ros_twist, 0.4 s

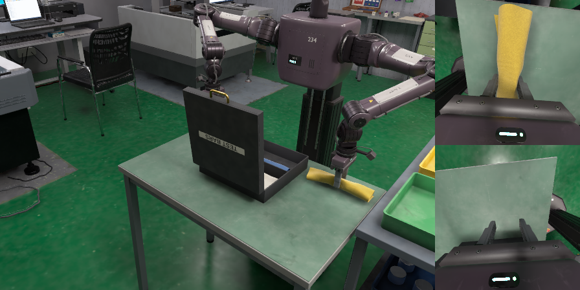R 379 -275 130, 0 0 -100, -100 0 0, 52. L 325 320 30, -4 0 -100, 100 2 -4, 39. Base. Camera 1467 732 797, -65 -58 -48, -67 74 1

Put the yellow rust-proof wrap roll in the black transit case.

right_twist: {linear: {x: 0.000, y: 0.000, z: 0.000}, angular: {x: 0.00, y: 0.00, z: 0.00}}
right_gripper: {position: 0.052}
left_twist: {linear: {x: -0.027, y: -0.003, z: 0.055}, angular: {x: -0.01, y: 0.20, z: 0.00}}
left_gripper: {position: 0.031}
cmd_vel: {linear: {x: 0.000, y: 0.000}, angular: {z: 0.000}}
